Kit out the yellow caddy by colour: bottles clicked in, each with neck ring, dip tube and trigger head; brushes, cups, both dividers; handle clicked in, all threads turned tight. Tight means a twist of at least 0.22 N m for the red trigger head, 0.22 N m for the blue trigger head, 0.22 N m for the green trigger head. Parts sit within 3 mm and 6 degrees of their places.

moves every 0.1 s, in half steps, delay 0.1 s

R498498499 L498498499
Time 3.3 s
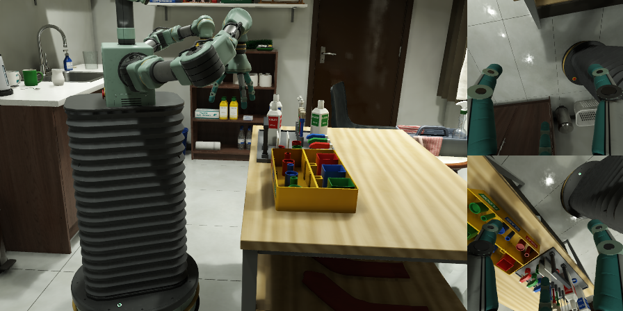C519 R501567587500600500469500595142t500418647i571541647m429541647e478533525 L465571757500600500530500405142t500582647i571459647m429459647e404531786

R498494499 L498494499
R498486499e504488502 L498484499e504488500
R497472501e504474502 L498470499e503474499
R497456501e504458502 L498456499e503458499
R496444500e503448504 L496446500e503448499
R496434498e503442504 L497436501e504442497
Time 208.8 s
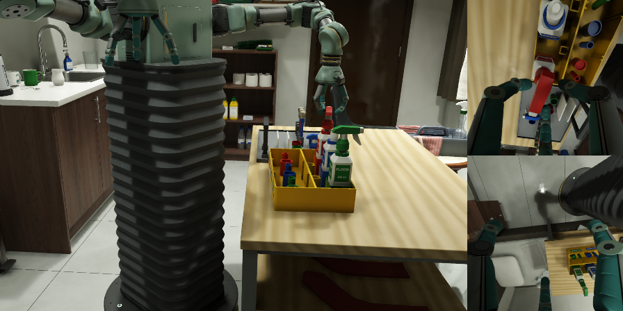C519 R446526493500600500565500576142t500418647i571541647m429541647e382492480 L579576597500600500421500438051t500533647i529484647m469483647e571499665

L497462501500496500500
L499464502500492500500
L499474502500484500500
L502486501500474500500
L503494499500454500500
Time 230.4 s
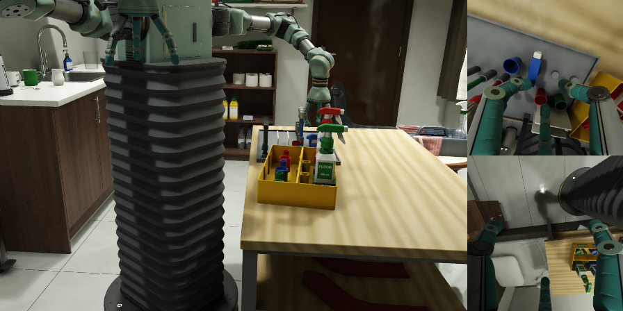C519 R446526493500600500565500576142t500418647i571541647m429541647e382491480 L583604658500600500572500430050t500533647i529484647m472484647e549510709

L499514522500478500500
L499506511
hold
hold
hold
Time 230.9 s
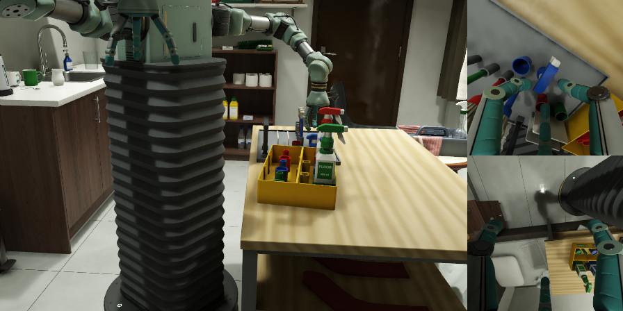C519 R447526493500600500565500576142t500418647i571541647m429541647e382491480 L584608663500600500583500444050t500533647i529484647m472484647e548511710

hold
hold
L496496498
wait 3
L498516499
L497536501
L497552501
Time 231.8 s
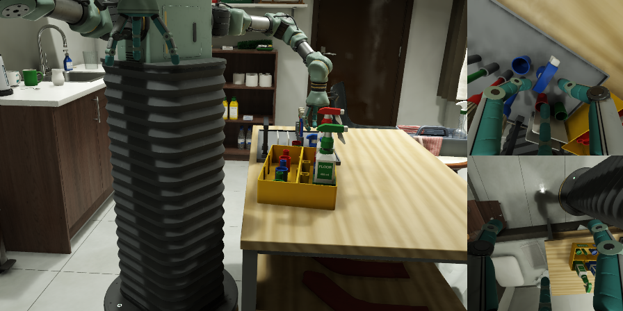C519 R446526493500600500565500576142t500418647i571541647m429541647e382491480 L583608662500600500583500444050t500533647i529484647m472484647e548511710

L497552501t500496500i496502500m504502500e523508474
L498536499t500488500i490506500m511506500
Lt500488500i490506500
L497502501t500497499i496502499m504503498
Lt500493497i490506496m510506495
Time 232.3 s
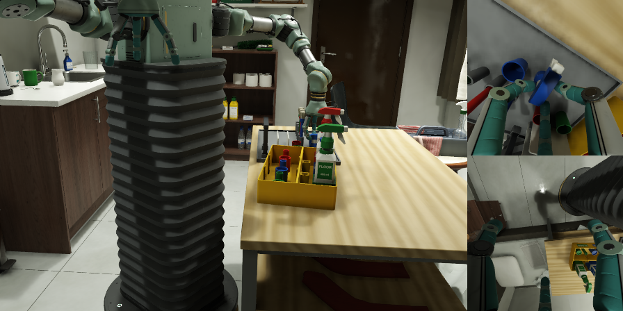C519 R447526493500600500565500576142t500418647i571541647m429541647e382491480 L583618662500600500583500444031t500523647i521488647m480488647e552513706

Lt500488495i484509492m516509492
Lt500485494i481511490m519510491
Li481511490m516507492
L498492499i480512489m513502494
L498466499i481512490m512499495
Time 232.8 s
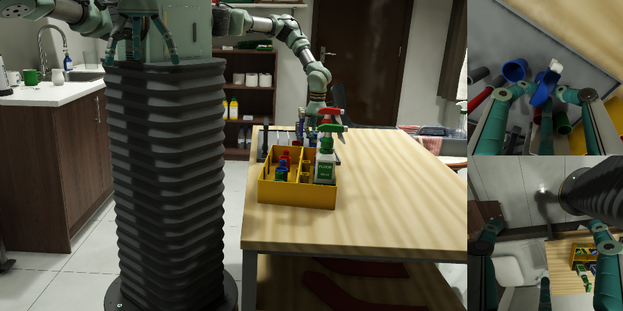C519 R446526493500600500565500576142t500418647i571541647m429541647e382491480 L583618662500600500583500444018t500516644i519489646m488497643e552513706

L498432499t500492496i482512490
L497392496m512498495
L497366494
L495352484500498500500
L494352474i482513490m513497496
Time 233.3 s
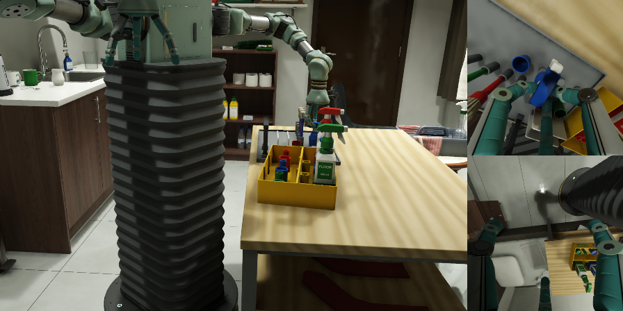C519 R447526493500600500565500576142t500418647i571541647m429541647e382491480 L583603662500600500583500444018t500516644i519489646m488497643e546510712

L493356458500496500500
L492360443500494500500
L492368423500492500500i481513489m513496495
L487380402502492501500i480510490m511504493
Re503502499 L485400380501490503500e572464414
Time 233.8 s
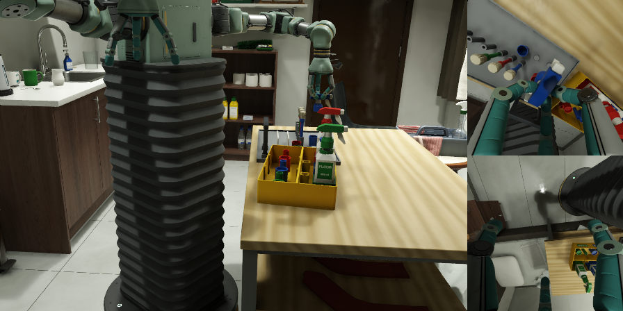C519 R446526493500600500565500576142t500418647i571541647m429541647e382491480 L582572652501600500585499447018t500516644i521490646m489496643e546507713

L483420361502488501500
L482444349500486500500i481511490
L480466341500486500500t500492496i482512490m512500495
L480484336499486502500m512499495
L481496335499484502500i482513490
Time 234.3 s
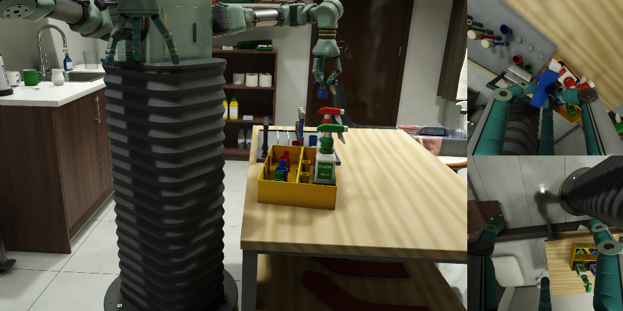C519 R447526493500600500565500576142t500418647i571541647m429541647e382492480 L580556623500600500589500455016t500515643i519488646m489499642e562499691

L481502335498484499500
L482510337498486499500m512499495
L482518340498486499500m512498495
L482530349498486499500i482514489
L485546380498490499500
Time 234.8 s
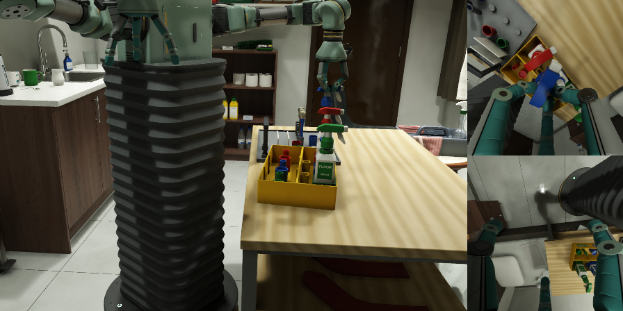C519 R446526493500600500565500576142t500418647i571541647m429541647e382492480 L576558587500600501594500465016t500515643i519489646m489499642e572498657

L488554421498492499500
L495542463
hold
Li482514490m512497496
L500498504
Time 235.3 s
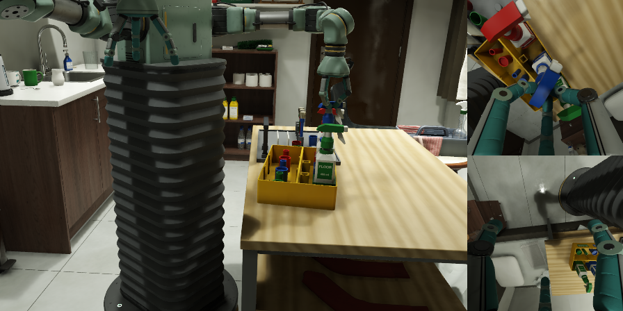C519 R446526492500600500565500576142t500418647i571541647m429541647e382492480 L574567569500600500595500470016t500515643i519489646m489499642e572503640

hold
hold
Lt500493497i483513490m510496496
Lt500494498m510495497
L502498505i482509492m508500497
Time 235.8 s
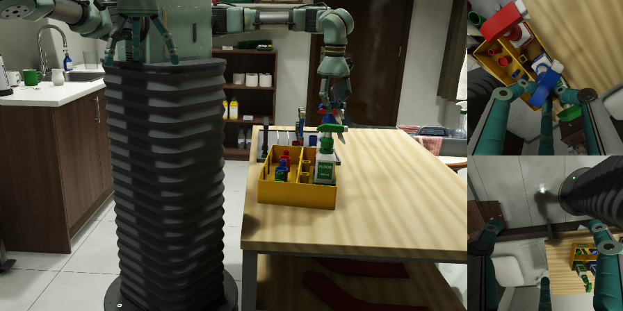C519 R446526493500600500565500576142t500418647i571541647m429541647e382492480 L575567569500600500595500470016t500515643i521490647m490498642e572504640

Lt500495498i483508492m507500497
Lt500497498i485507493m505499498
Lt500499499i488507495m503497499
Lt500500499i491507496m502496500
Lt500499500
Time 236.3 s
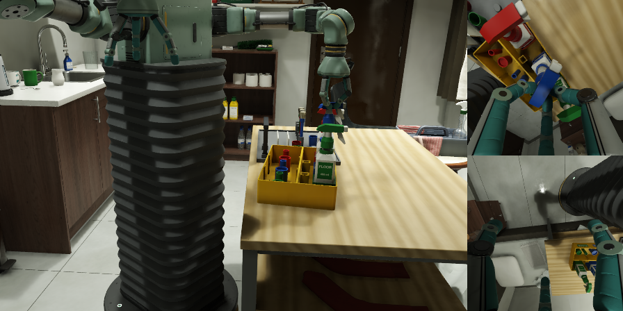C519 R446526493500600500565500576142t500418647i571541647m429541647e382492480 L575567569500600500595500470017t500515644i520488647m489498643e572504640

L497502501504502500500t500495498i486509493m508499497
L496512498512506500500t500492496i482511490m511502494
L497522496518510501500t500493497i483511491m511501495
L497530496518510501500t500495498i484510492m509500496
L496534498513508500500
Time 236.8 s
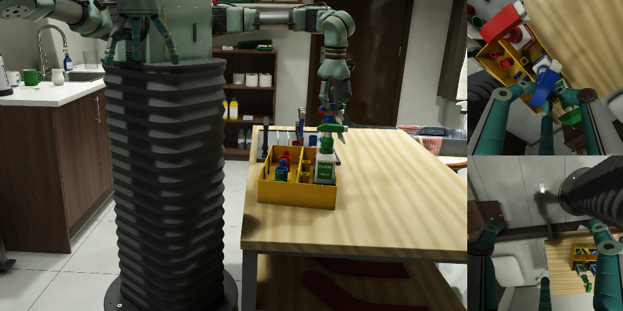C519 R446526493500600500565500576142t500418647i571541647m429541647e382492480 L575569569500600505595502468016t500515643i520489646m489498642e572503636

L497540501i485510492m508499497
L496534503502510501500t500496498i486510493
L497522505500524500500i487510493m507498497
L495506504498548499500i487509494m506498498
L494502503498572499500t500497499m506497499
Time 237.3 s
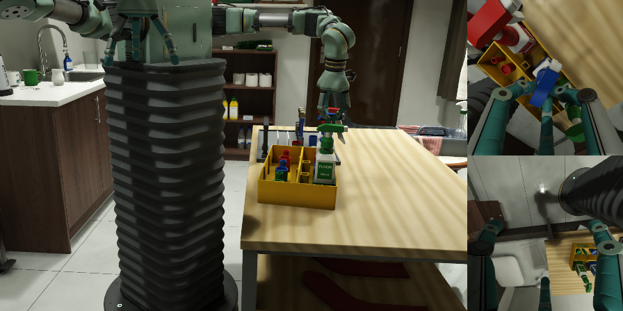C519 R446526493500600500565500576142t500418647i571541647m429541647e382492480 L574576569500599511592504460016t500515644i520489646m489499642e571506632

L492502502500594500500t500496498i486510493m507497498
L490502506500612500500m508498497
L489502508500624500500m507497498
L492502511500628500500
L493502512500630500500i486511492m508497497
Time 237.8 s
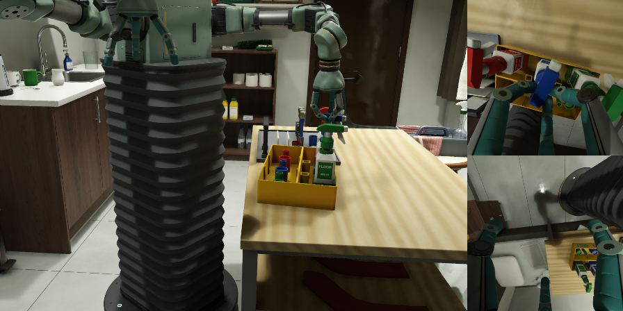C519 R446526492500600500565500576142t500418647i571541647m429541647e382492480 L573576569508599508546504411016t500514643i520489646m489499642e572502633

L493502512500632500500
L495502513500632500500
L497502514500632500500t500495498i484512492m510498497
L499502515502630501500t500493497i482513490m512499495
L500502516502630501500i481514490
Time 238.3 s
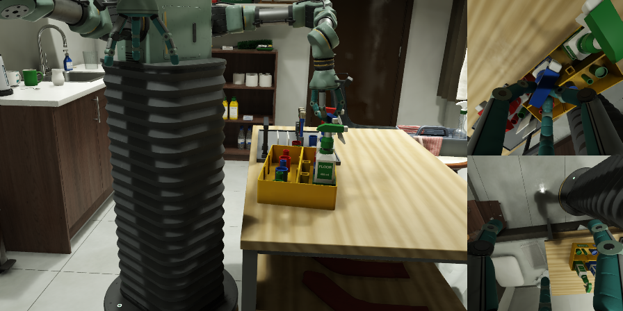C519 R446526493500600500565500576142t500418647i571541647m429541647e382492480 L572577570512599499453504412016t500514643i520489646m489499642e572498639

L504502514500632500500i482513490
L505502512500632500500t500495497i483513491m511498496
L506502510500632500500t500496498i484513492m510497497
L509502509500630500500i484512492m510496497
L510502507502626501500
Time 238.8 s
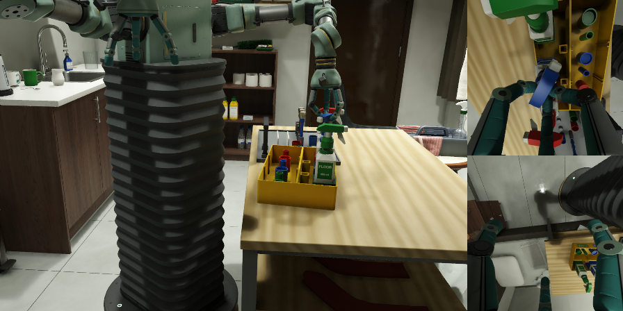C519 R446526493500600500565500576142t500418647i571541647m429541647e382492480 L573577572506599490401505488016t500514643i520489646m490499642e572496645

L508502507502616501500
L505502503500598500500
L504502502500578500500i484512492
L502500501500552500500
L499500502500528500500i485512492
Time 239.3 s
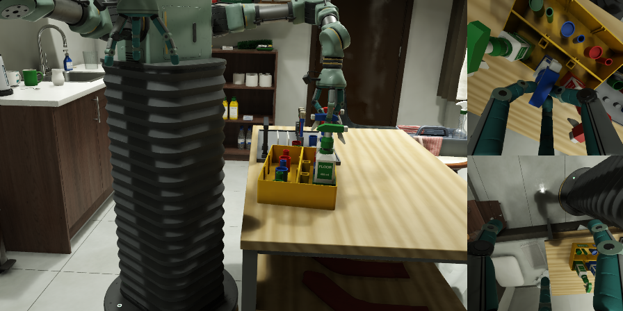C519 R446526493500600500565500576142t500418647i571541647m429541647e382492480 L575577573497599489423505563016t500514643i520489646m490499642e572495646

Lm510495497
L498500504500504500500
hold
hold
hold
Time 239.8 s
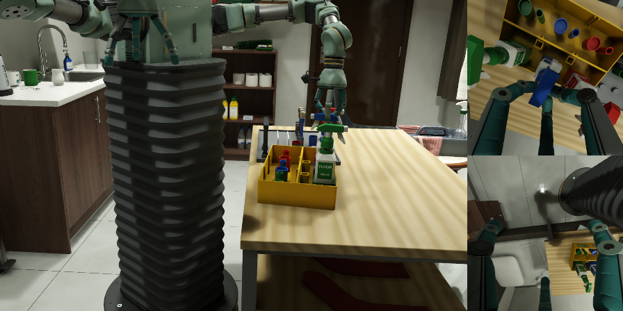C519 R446526493500600500565500576142t500418647i571541647m429541647e382492480 L575577573496599490431505572016t500514643i521489646m490498642e572494646

Lt500498500i492506497m504499499
Lt500499500i499500500m501500500
L498498504t500501500i501499500m499499500
L498496504t500503500i502499500m497498500
L498494504t500504500i503499500m496498500
L499488502t500511501i506497499m489492502
L499478502t500513502i507496500m487490504
L497466501t500511502i503498500m489490503
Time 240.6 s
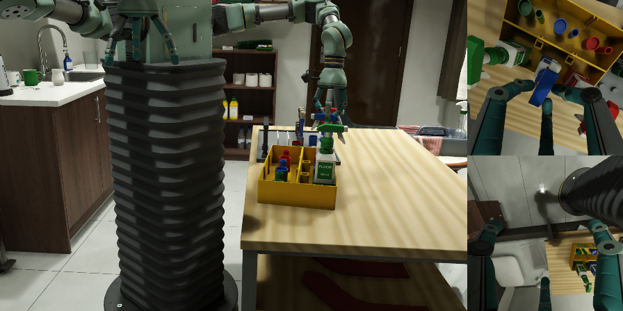C519 R446526493500600500565500576142t500418647i571541647m429541647e382492480 L575576573496599490431505572031t500522644i526486646m482493643e572494646

L496458503500496500500m493493502
L496458503500492500500t500503501i499500500m496496501
L498470504500480500500
L496484503502466501500
L495494502502442501500t500501500
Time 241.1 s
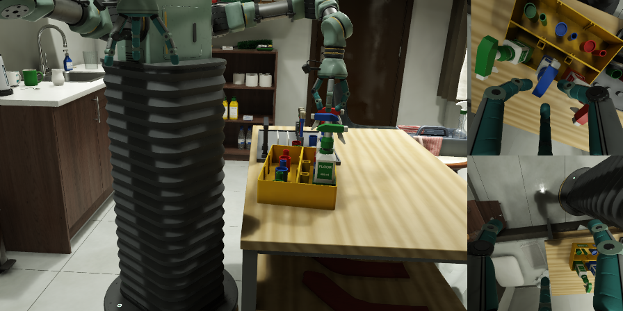C519 R446526493500600500565500576142t500418647i571541647m429541647e382492480 L574569573497599490426505567047t500531646i528484647m473485646e571490647

L490498501502420501500e499496493
L487500500502396501500
L488498498503380499500
L487498495502370501500
L488498493502366501500
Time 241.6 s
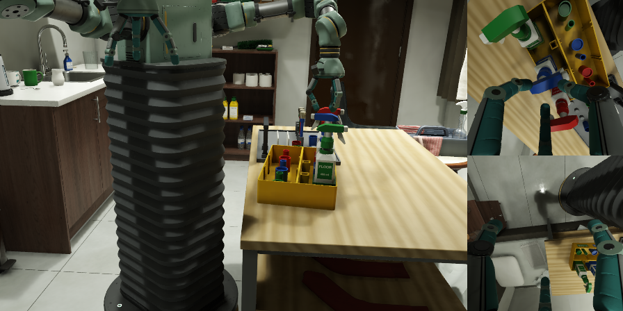C519 R446526493500600500565500576142t500418647i571541647m429541647e382492480 L573569572503600491400503506047t500532646i528484647m473485646e571489646

L490498493501366503500
L493498492502366501500
L494498490501366503500
L494498490501366503500
L499498490499366502500
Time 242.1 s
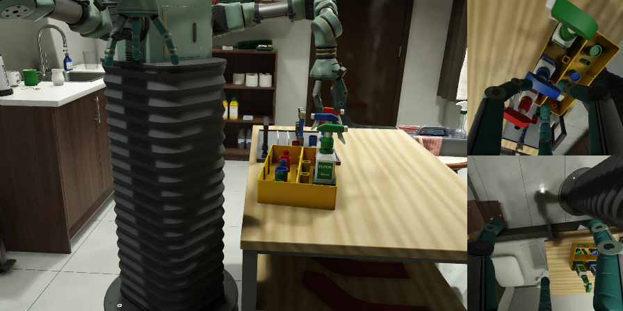C519 R446526493500600500565500576142t500418647i571541647m429541647e382492480 L571569570507600498441503419047t500532646i528484647m473485646e571491640

L500498491499366502500
L502498492499366502500
L504498493498366504500
L505498496498368504500
L506496497497368501500
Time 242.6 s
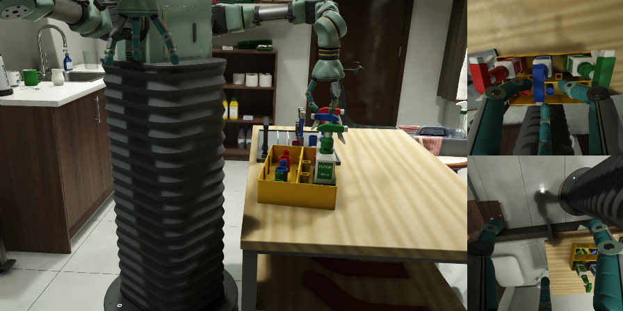C519 R446526493500600500565500576142t500418647i571541647m429541647e382492480 L572569568504600504536502407047t500532646i528484647m473485646e571495635

L507498499497368501500
L507496499497366501500
L507498504497366501500
L506498506498366499500
L505498507496366498500
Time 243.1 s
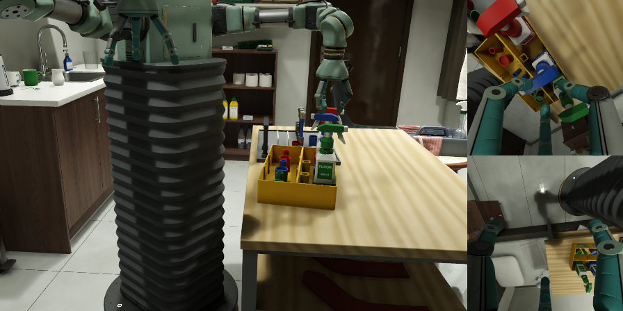C519 R446526493500600500565500576142t500418647i571541647m429541647e382492480 L573569567499600503598502479047t500532646i528484647m473485646e572500635

L505498507496366498500
L502498508496368498500
L501498510498368499500
L499498511499378497500
L497498510499390497500
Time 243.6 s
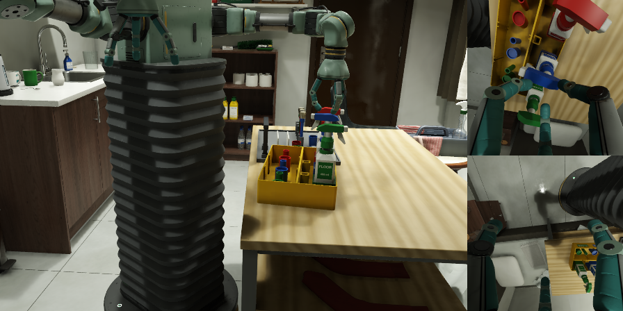C519 R446526493500600500565500576142t500418647i571541647m429541647e382492480 L574569568499600500571501570047t500532646i528484647m473485646e572506639

L496498507499412497500
L497498505500434500500
L500498504500460500500
L500498504
hold
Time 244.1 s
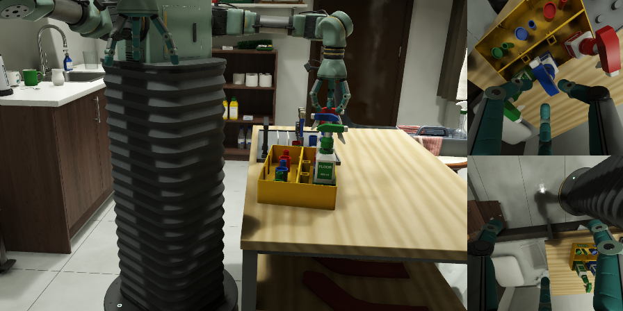C519 R446526493500600500565500576142t500418647i571541647m429541647e382492480 L574569569500600500524500597047t500532646i528484647m473485646e572510640

hold
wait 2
L499506502
L501514503
L501526503
L501530503t500496500i496502500m503501500
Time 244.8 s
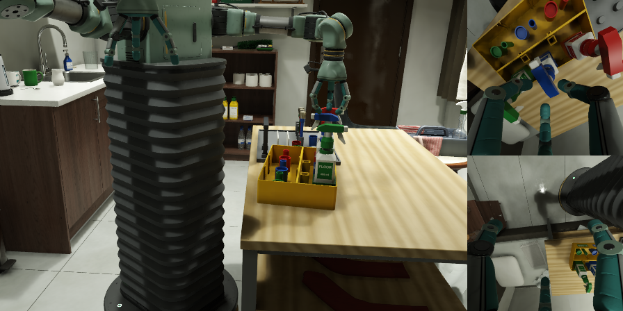C519 R446526493500600500565500576142t500418647i571541647m429541647e382492480 L574570569500600500523500597047t500532646i528484647m473485646e572511640

L499526502t500489500i490506500m509505500
L498518504t500489500i490505500m509505500
L498508504t500493498i490506496m510505497
L498504504t500483492i478513487m522513488
L497504501t500474484i469519476m531519477
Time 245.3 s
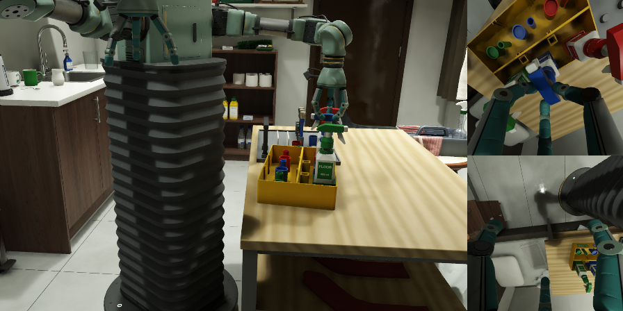C519 R446526493500600500565500576142t500418647i571541647m429541647e382492480 L574575569500600500523500597025t500522646i517489645m483489645e572514640

L497504501500504500500t500471483i471519477m528519478
L496504503500518500500t500470482i481519483m519519483
L495506504500536500500i484519485m516519485
L495506504500562500500t500472483i485520485m516520485
L493506505500586500500i485521485
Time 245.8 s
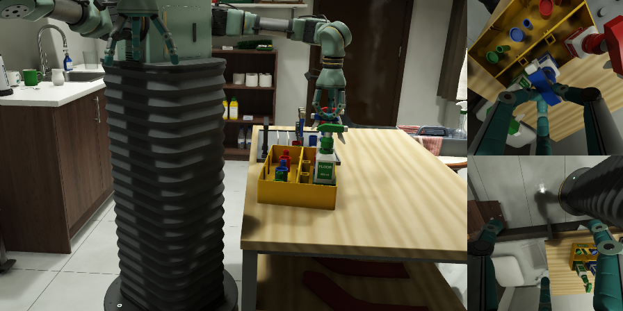C519 R446526493500600500565500576142t500418647i571541647m429541647e382492480 L574576569500600500535500594012t500520645i506491640m494491641e572514640

L494506506500608500500t500471483i486521486m515521485
L493506508499622502500
L495506509499632502500t500471483i488521487m513521486
L494506511500634500500i489521488m512521487e502472501
L497506510500636500500t500472484i490521489m511521488
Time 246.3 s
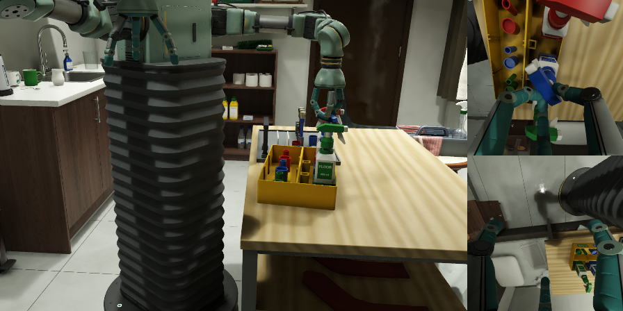C519 R446526493500600500565500576142t500418647i571541647m429541647e382492480 L573576570500600500593500538012t500521645i505491641m494491641e572510640

L499506511500636500500i491522489m510521488
L501506510502636501500i492522490m509521489
L501508510502634501500i493522490m508520490
L501508510500634500500t500473484i495521491m507520490
L504508509500636500500t500473485i496521492m505520492
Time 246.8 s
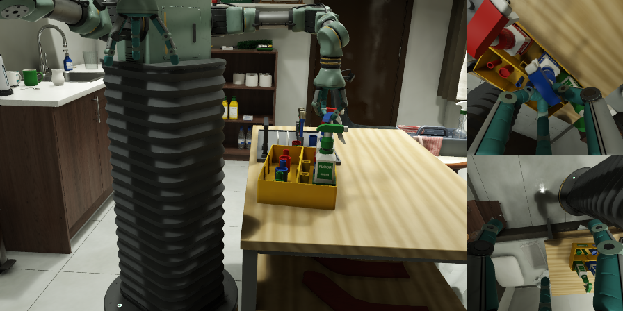C519 R446526493500600500565500576142t500418647i571541647m429541647e382492480 L573576572500600500582500443012t500521645i506491641m493492641e572504641

L504508509500636500500i498521492m504520492
L506508506500636500500
L506508506502634501500i499522493m503520492
L507508504502636501500
L505508503502636501500t500472484m503521492
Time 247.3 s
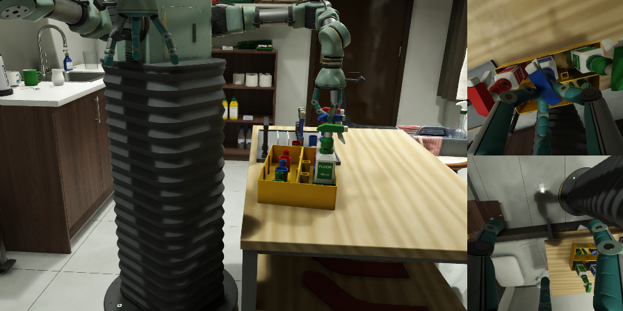C519 R446526493500600500565500576142t500418647i571541647m429541647e382492480 L574576572500600500497500400012t500522645i506492641m493492641e572499641

L504508500500636500500
L503508499500634500500
L503508499500634500500
L501508498500636500500
L502508496500636500500
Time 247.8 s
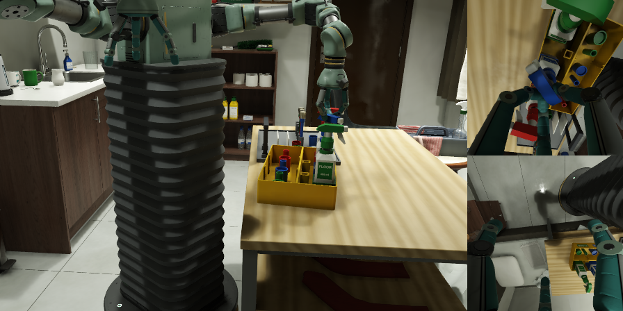C519 R446526493500600500565500576142t500418647i571541647m429541647e382492480 L576576572500600500415500448012t500522645i506492641m493492641e572496639

L498508495501636498500
L497508496501634498500
L495508497501624498500t500472483i499521493m502521493
L496508500502612501500
L496508500502590501500
